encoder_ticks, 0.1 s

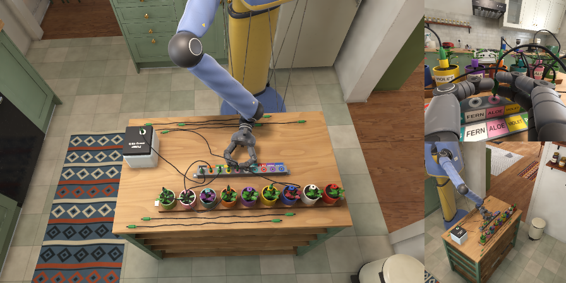R joints 77 43 -135 98 -53 -105 -75, 782 -524 964, 82 -57 -3, -57 -82 0, 3, tips 0 -13 159, 15 10 160, -15 14 160. Torso joints 916. Base. Camera 1235 -769 2071, -48 15 -87, 37 93 -4
2928,2539,507,3165,1448,855,1197,3,0,-13,159,15,10,160,-15,14,160,916,0,0,2048

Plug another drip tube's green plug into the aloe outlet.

2920,2535,509,3155,1449,847,1192,0,0,10,142,15,-9,148,-15,-7,148,916,0,0,2048
